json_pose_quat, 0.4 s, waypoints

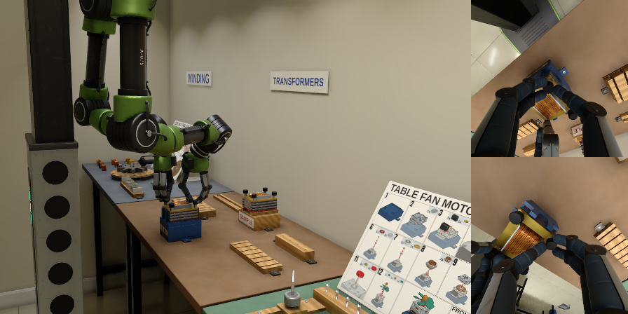R 302 -30 950, -3 -4 -100, 72 -69 1, 9, tips 0 -13 145, 12 14 146, -12 11 146. L 225 34 950, 3 -4 -100, 67 75 -1, 8, tips 0 14 145, 12 -12 146, -12 -11 147. Base. Camera -216 -1375 1340, 43 88 -17, 90 -44 2
{"right": {"position": [0.302, -0.030, 0.950], "rotation": [0.014, 0.919, 0.394, -0.023], "gripper": 0.009, "thumb": [0.000, -0.013, 0.145], "index": [0.012, 0.014, 0.146], "middle": [-0.012, 0.011, 0.146]}, "left": {"position": [0.225, 0.034, 0.950], "rotation": [0.022, 0.356, 0.934, -0.013], "gripper": 0.008, "thumb": [0.000, 0.014, 0.145], "index": [0.012, -0.012, 0.146], "middle": [-0.012, -0.011, 0.147]}, "base": [0.000, 0.000, 0.000]}

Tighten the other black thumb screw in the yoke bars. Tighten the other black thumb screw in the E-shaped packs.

{"right": {"position": [0.304, -0.029, 0.950], "rotation": [0.007, 0.998, -0.056, -0.026], "gripper": 0.000, "thumb": [0.000, -0.006, 0.143], "index": [0.012, 0.009, 0.145], "middle": [-0.012, 0.004, 0.144]}, "left": {"position": [0.226, 0.034, 0.950], "rotation": [0.012, 0.734, 0.678, -0.022], "gripper": 0.000, "thumb": [0.000, 0.008, 0.143], "index": [0.012, -0.005, 0.144], "middle": [-0.012, -0.006, 0.145]}, "base": [0.001, -0.001, 0.000]}
